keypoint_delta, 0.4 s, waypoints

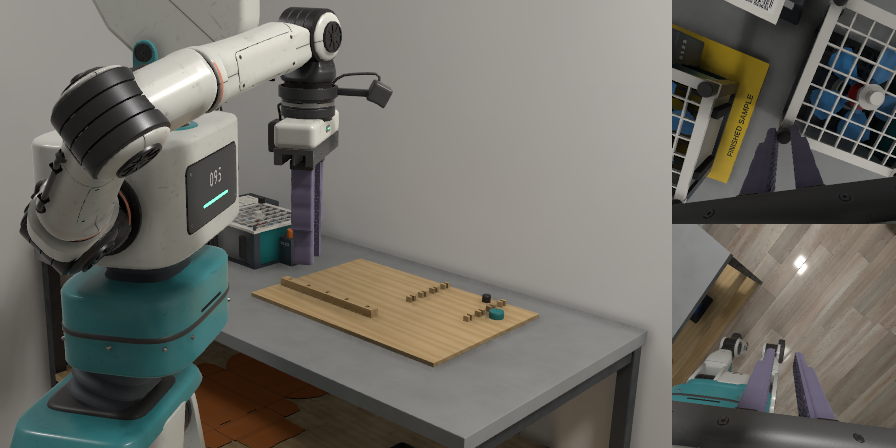R -30 333 1051, 0 100 0, -22 0 -98, 26. L -303 565 2093, 1 100 1, 97 0 -25, 17. Base. Camera 1521, 0 27 96, 100 -2 0

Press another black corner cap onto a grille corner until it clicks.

R500499504500500498500500498 L500506501483500503517500494 B500500500
